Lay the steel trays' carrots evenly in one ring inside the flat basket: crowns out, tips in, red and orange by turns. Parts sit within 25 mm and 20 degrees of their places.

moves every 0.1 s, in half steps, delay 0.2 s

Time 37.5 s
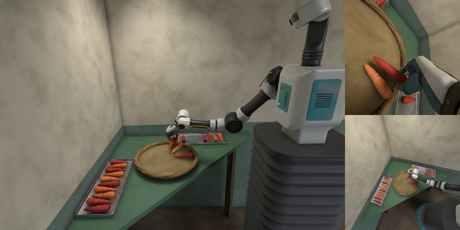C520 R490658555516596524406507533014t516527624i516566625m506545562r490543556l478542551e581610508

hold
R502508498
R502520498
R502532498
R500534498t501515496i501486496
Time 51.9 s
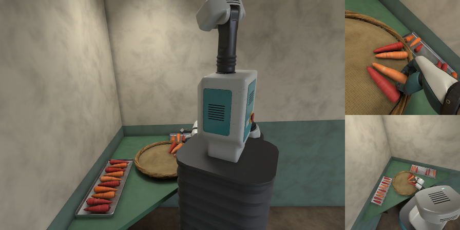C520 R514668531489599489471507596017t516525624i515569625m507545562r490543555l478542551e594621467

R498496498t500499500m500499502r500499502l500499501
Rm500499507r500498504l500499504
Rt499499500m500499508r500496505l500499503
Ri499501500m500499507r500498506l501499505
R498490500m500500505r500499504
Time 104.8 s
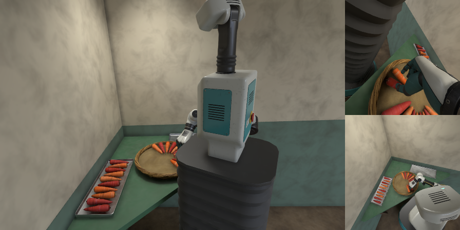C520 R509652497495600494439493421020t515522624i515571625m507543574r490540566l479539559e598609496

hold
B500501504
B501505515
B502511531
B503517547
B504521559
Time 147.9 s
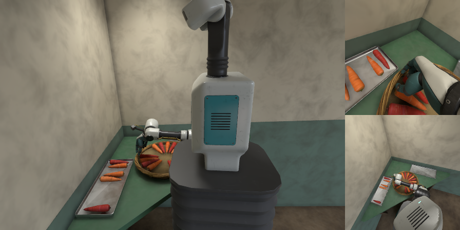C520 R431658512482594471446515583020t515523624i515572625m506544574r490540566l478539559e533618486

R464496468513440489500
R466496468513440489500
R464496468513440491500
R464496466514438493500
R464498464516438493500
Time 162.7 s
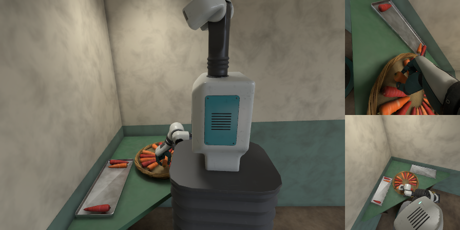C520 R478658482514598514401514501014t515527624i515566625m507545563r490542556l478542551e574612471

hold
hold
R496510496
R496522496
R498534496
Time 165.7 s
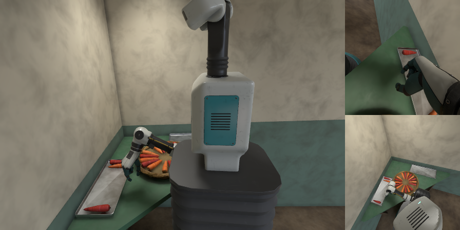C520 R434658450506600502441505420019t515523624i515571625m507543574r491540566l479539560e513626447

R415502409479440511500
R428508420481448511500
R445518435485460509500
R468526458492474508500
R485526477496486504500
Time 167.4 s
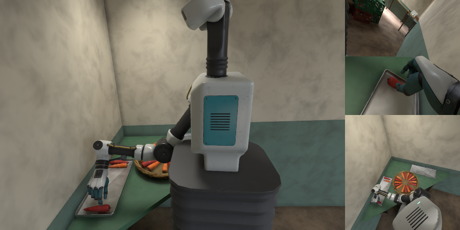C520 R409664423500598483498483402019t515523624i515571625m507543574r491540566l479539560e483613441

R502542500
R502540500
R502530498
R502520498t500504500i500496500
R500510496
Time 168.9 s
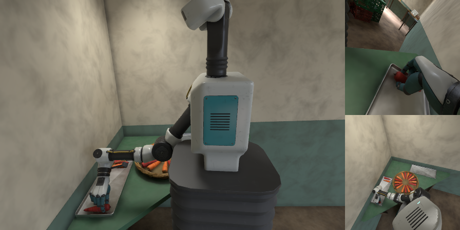C520 R409674423500598483498483402013t515527624i515567625m507544569r490540561l479540555e481612442

R515424515504514496500
R526428533506528492500m500500497r500501498l500501498
R543446554511542489500
R555460567513552489500
R562476573515558487500m500501499r499501499l500501499
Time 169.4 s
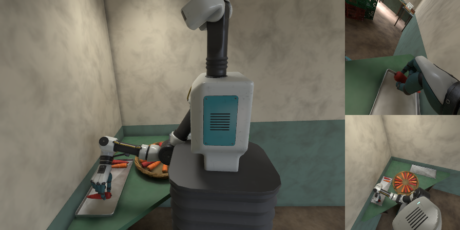C520 R414659430501599487479488403013t516527624i515567625m507544564r491541557l479540552e491618443

R564486574515562489500
R564494572513562491500
R566496572513562491500m500501499r500501499
R566498572512562493500
R566498570512562495500
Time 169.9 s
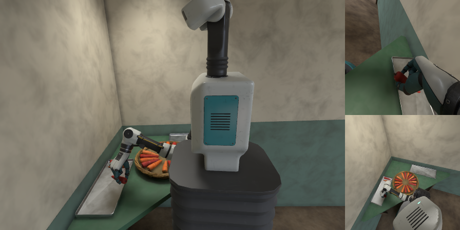C520 R431655450507600497431502427014t516527624i515567625m507545563r490542556l478541551e515627450

R569498568512562497500
R569498568510562499500
R567498566508562502500
R567498564508562504500
R565498558506560504500
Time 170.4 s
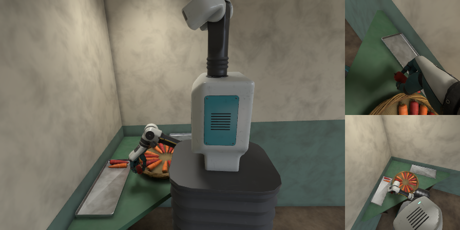C520 R448655468508600501403508475014t516527624i515567625m507545562r490542556l478541551e541627459

R561500553504558506500
R554502545502552508500
R546504536500544508500
R535508524500532506500
R521514515500522504500
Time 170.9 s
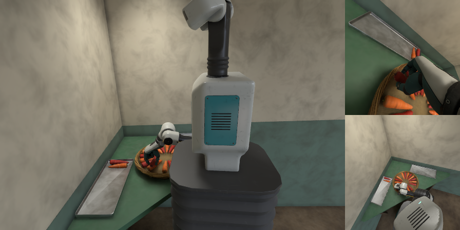C520 R463656482502600500403502523014t516527624i515567625m507545562r490542556l478541551e564619467

R510514507500512502500
hold
hold
hold
hold
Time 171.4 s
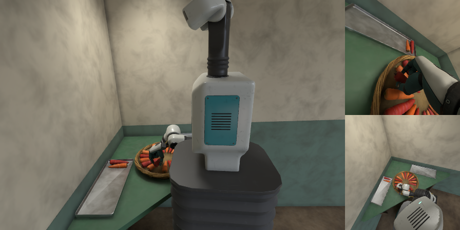C520 R466659484500600500405500533014t516527624i515567625m507545562r490542556l478541551e568616467

Rt501519495i503482495r500501500
R496498498
R494500498
hold
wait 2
R498510498
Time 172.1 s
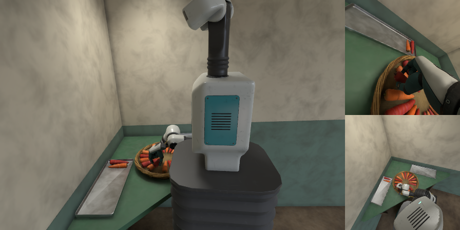C520 R466659484500600500405500533014t515528624i516567625m507545562r490543556l478541551e568617467

R498524498
R498532498
R498532498
R498526498
R496518498t501514496i502486496
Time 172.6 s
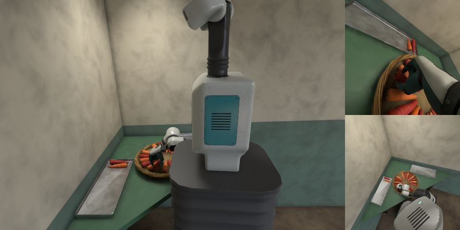C520 R466665484500600500405500533014t515528624i516567625m507545562r490543556l478541551e568618464

R498510498t500505499i500495499
R498504498t500499500i500501500
Rt500497500i500503500
R498494498
hold
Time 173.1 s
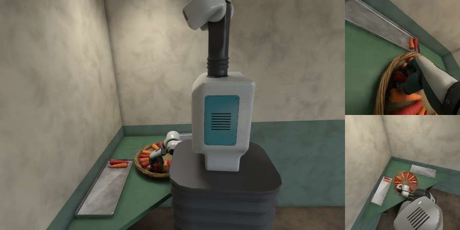C520 R466668484500600500405500533016t515526624i515569625m507545562r490543556l478541551e567618462

Rt500498500m500499502r500499501l500499501
Rm500499505r500500503l500499504
Rm500499506r500498506l500499503
Rm499500506r500499504l501499506
R498490498m499500506
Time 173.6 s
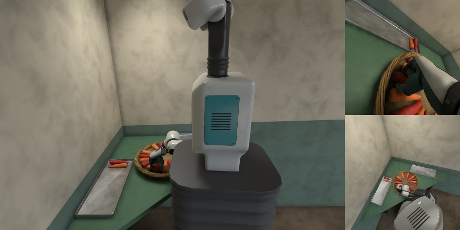C520 R466667484500600500405500533019t515523624i516570625m507544566r490543558l478540554e567618463

R498476498m500500505r500498503
R484462505498506502500m500499503r500498503l500500502
R461450516494518504500m500500502r500499503
R428454532488534505500
R395472547483550509500r500501501
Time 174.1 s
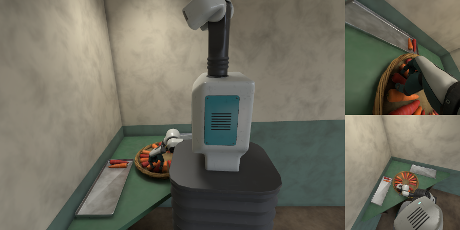C520 R464662485499600499406499535019t515523624i516571625m506543573r490539564l479539559e565618466

R377490556481558511500r500500501
R373496557483562515500
R375498557485562517500
R377498556485562519500
R377498554489562521500
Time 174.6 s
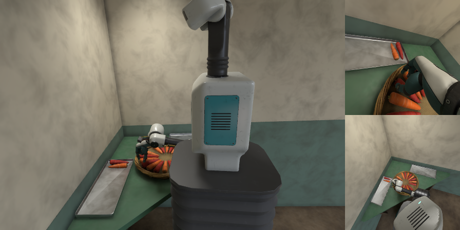C520 R436658497486598487432500574020t515523624i516571625m506544574r490540566l479540559e534626467

R377498554491562522500
R381500550493560522500
R393504544497554522500
R410512535499546518500
R433522524501534514500
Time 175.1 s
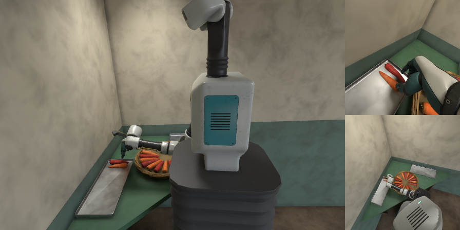C520 R404658511462592491479501598020t515523624i516571625m506544574r490540566l479540559e501621464

R459526514502522508500
R482526505502512504500
R494518500
R500508498500500502500
R502500498
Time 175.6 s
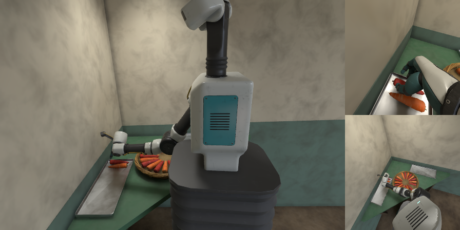C520 R391663517454589501502500600020t515523624i516571625m506544574r490540566l479540559e488614462

hold
hold
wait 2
R504494498
R506494498
hold
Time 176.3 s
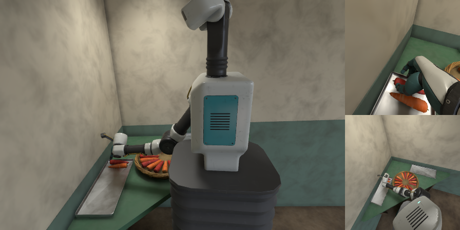C520 R391664517453588501502500600020t515523624i516571625m506544574r490540566l479540559e488615462

hold
hold
R502512498500502500500
R502528500500504500500
R504540498500504500500
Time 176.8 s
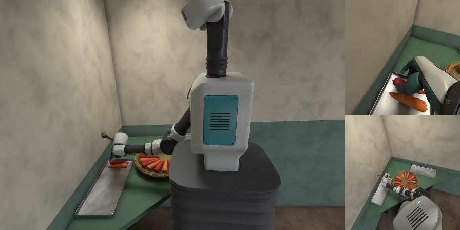C520 R391665517453588501502500600020t515523624i516571625m506544574r490540566l479540559e488615462

R502540498
R502532498
R500520498t500504500i500496500
R502508498
R502502498t500504500i500496500
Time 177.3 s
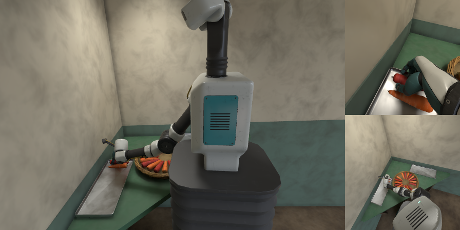C520 R391675518453588502504500600019t515523624i516570625m506544574r490540566l479540559e486613462

R502498498t499500500i500499500
Rt500507498i500492498m500500499r500501499l500500499
Rt501515496i502485496m500500497r500500497l500500497
Rt502520494i503481494l501500497
Rt501518495m500500497r500500497
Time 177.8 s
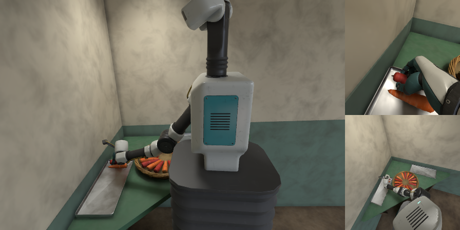C520 R391675518453588502504500600014t515526624i515567625m506544573r490540565l478540558e485613462

R502490498t501519495i502481494m500500497r500500497l501501498
R502480498m500500497l500500498
R504462498t502519495m500500497r500500497l500500498
R506440500500502500500m500500497r500500497l500500498
R526424507500508500500
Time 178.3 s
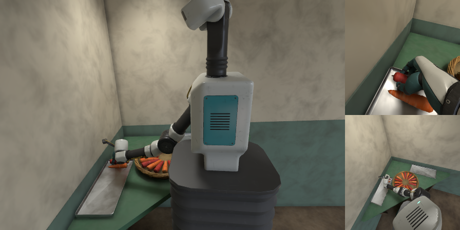C520 R392672518453588502504500600013t515527624i516567625m506544568r491540560l479540555e487614462

R555420521500516500500m500500497r499501498l500501498
R586438533500526500500
R606456542500532500500
R616476544500536500500m500501498r500501499l500501499
R618488546500536498500
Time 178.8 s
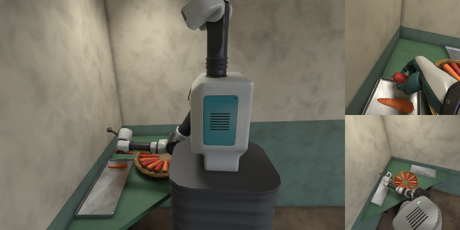C520 R407656524454588509520500598013t515527624i516567625m506544564r490541557l478541552e500620466

R620494548500538498500
R618498548500538500500t503519494r500502499l500500499
R612500544502536500500
R602504539502532498500
R577508530500524498500
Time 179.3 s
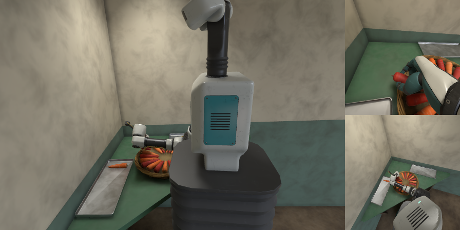C520 R437656537459588523550500587014t515527624i516567625m506545563r490543556l478542551e520622476

R549512521500516500500
R524510509
hold
R500498498500500498500
hold
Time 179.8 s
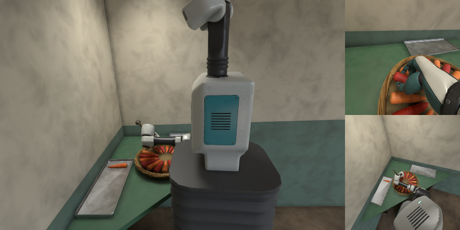C520 R449658542462588528560500580014t516527624i516567625m506545563r490543556l478542551e527621481

hold
hold
hold
R498498498
hold
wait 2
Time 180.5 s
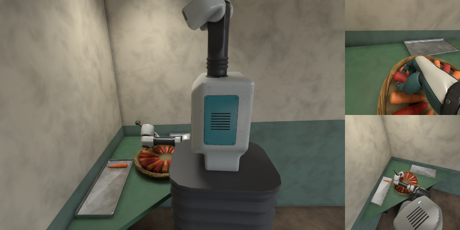C520 R448658542463588528560500580014t516527624i516567625m506545563r490543556l478542551e527621481

R500510498
R498522496
R498532496
R498532498
R500526498
R500516498t501514496i502486496
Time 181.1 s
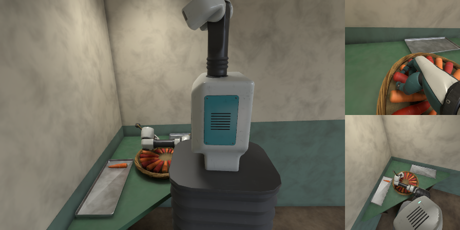C520 R448665542463588528560500580014t516527624i516567625m506545563r490543556l478542551e526622478

R500508498t500505499i500495499
R500504498t500499500i500501500
R500498498t500497500i500503500
R500492498
hold
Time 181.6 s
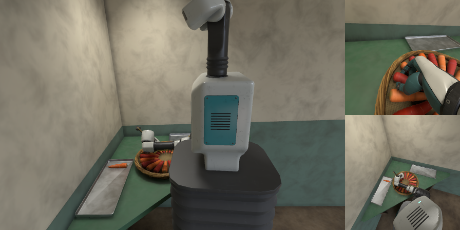C520 R448668542463588528560500580017t516525624i515569625m506545563r490543556l478542551e525622478

Rt500499500m500499503r500499502l500499501
Rt500499500m500499507r500497503l501497503
Ri500501500m500498507r500498506l501498505
Rm500499507r500499504
R500490498m500500505l500500502
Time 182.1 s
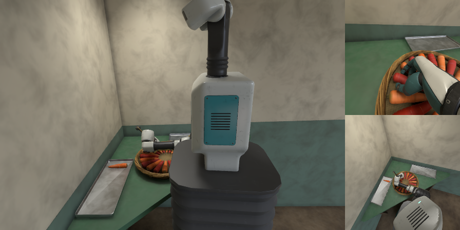C520 R448667542463588528560500580019t515523624i516570625m506543569r490540559l478539554e525622478

R500478498r500500502l500501503
R493464490500496498500
R477450477496490496500r500500502
R454452458492478492500m500500501r500500502l500500501
R431468438491468483500r500500502
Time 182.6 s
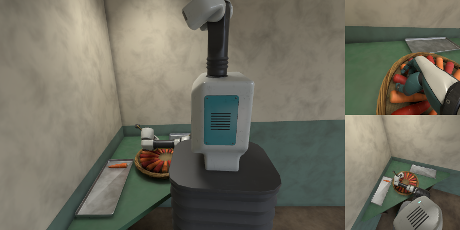C520 R446661540463589526558500582019t515523624i516571625m506543573r490541563l478540558e525622478

R416486425491460479500r500500502l500499501
R408494419491458479500
R410498419493456478500
R410498419495456478500l501500501
R416506425495460480500i499500500
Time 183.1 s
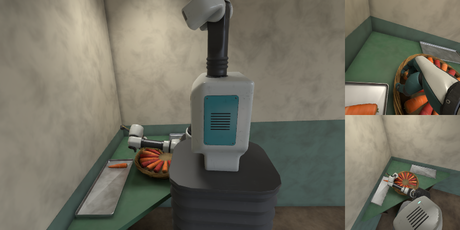C520 R426658521473596508527500596019t515523624i516571625m506543574r490540566l478539559e508623466

R429518434497466482500
R449526451499474488500
R473526473500486494500
R493518490
R502508496500498500500
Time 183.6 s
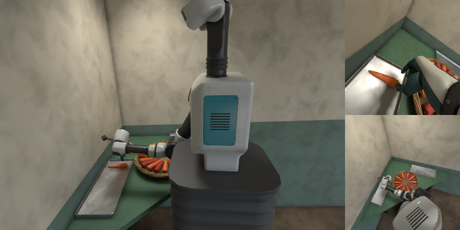C520 R411663507486599501501500600019t515523624i515571625m506543574r490541566l479539560e494619456

hold
hold
hold
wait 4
R502512500500502500500
R502528500
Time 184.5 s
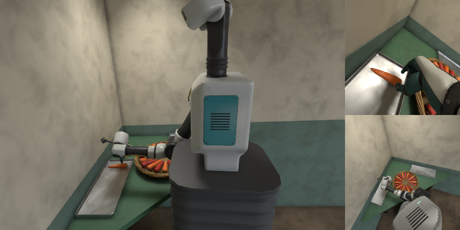C520 R411664507486599500500500600019t515523624i515571625m506543574r490541566l479539560e494619456

R502540498500502500500
R500540498
R500532496
R500520498t499504500i500495500
R502508498
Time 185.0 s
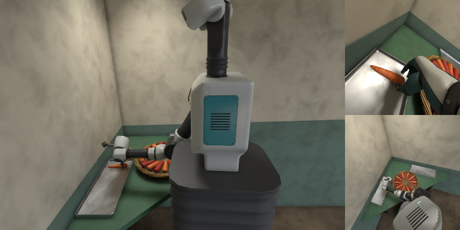C520 R411673507486599500502500600019t515523624i515571625m506543574r490541566l479539560e493619456

R502502498t500504500i500495500
Rt500501500
Rt501509498i501490497m500500498r500500498l500500498
Rt502516496i503483495m500500497r500500497
Rt502519494i503481494m500500497l501500497
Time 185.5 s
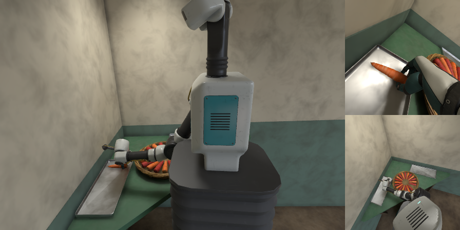C520 R411675507486599500502500600015t515525624i515568626m506543574r490541566l479539560e493619456

Rt502520494m500500497r500500497
R502488498m500500497r500500497l501501497
R502474500i503481494m500500497
R508450500m500500497r500500497l500500498
R518424499500502500500m500500497l500500498
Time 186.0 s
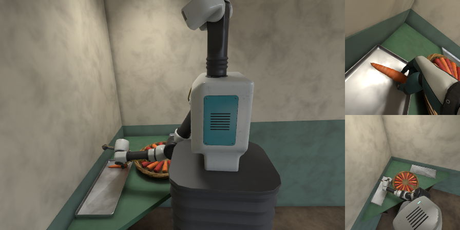C520 R411674507486599500501500600013t515527624i515566625m507543569r490540561l479540555e494619456

R548416497500506500500m500500497r500501497l500500498
R586426497500508500500
R620450498500510500500m500501498r499501498l500501498
R638470499500512500500
R646486498500514498500
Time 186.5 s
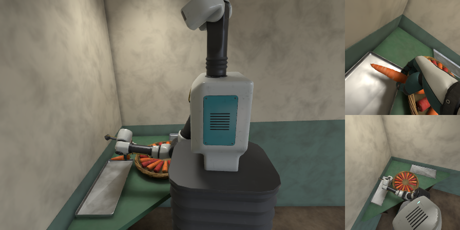C520 R423658507486599501506500600013t515527624i515566625m507543565r491541558l479540553e507624457

R646494498500514498500m500501498r500501499l500501499
R646498498500512500500
R644500498500512500500
R644498498500514498500
R642498500500514498500
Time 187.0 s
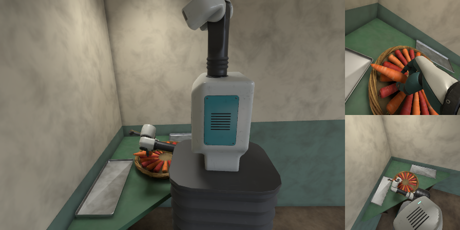C520 R460655507485599502517500599014t515527624i515566625m507545562r490542556l478542551e542626462

R644498500500512498500
R644500498500512498500
R634500497500512500500
R620504496500512500500
R592508497500508498500
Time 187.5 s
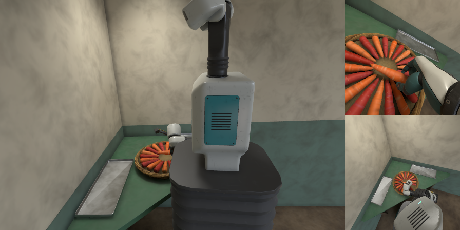C520 R497655507486599504528500596014t515527624i515566625m507545562r490542556l478542551e580605476

R556514497500506498500
R524512497
hold
R500500498
hold
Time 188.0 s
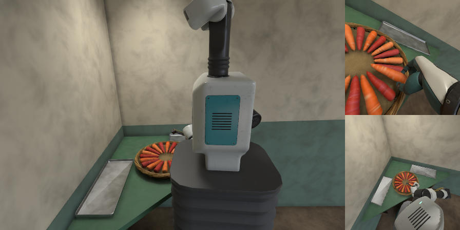C520 R514658507486599505533500594014t515527624i515566625m507545562r490542556l478542551e590592481

hold
hold
hold
R494498496
hold
R494498496
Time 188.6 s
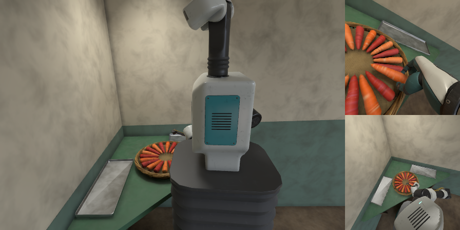C520 R514658507487599505533500594014t515527624i515566625m507545562r490542556l478542551e590592481

R496498498
hold
hold
R496510496
R496522496
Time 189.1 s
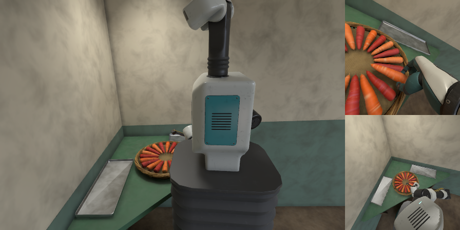C520 R514659507487599505533500594014t515527624i515566625m507545562r490542556l478542551e590593481

R496532496
R498536496t502515496i502486496r500501500
R498532496t501505499i501495499
R498520498t500499500i500501500r500499500
Rt500497500i500503500r500499500
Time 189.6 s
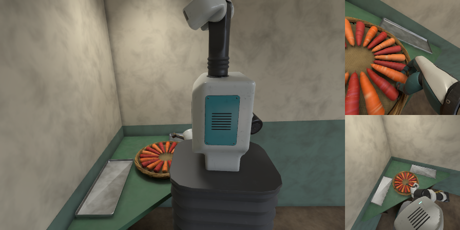C520 R514666507487599505533500594014t515527624i515567625m507545562r490543556l478542551e589599472

R498496498i500502500
R498492498
hold
Rt500499500m500499505r500500503l500498504
Ri500501500m500498507r500499503l500499503
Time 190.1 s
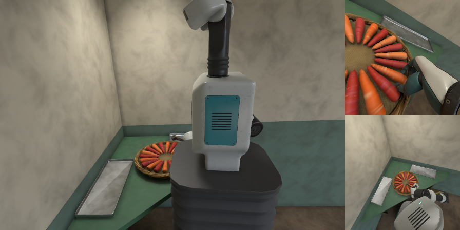C520 R514667507487599505533500595019t515524624i515569625m507545562r490542556l478542551e589599472

Rm500499508r500499507l501498506
R498492498m500500506
R498478498m500500505l500500503
R486460495m500500502r500500502l500500502
R466442494500496498500m500500502r500500502l500500502
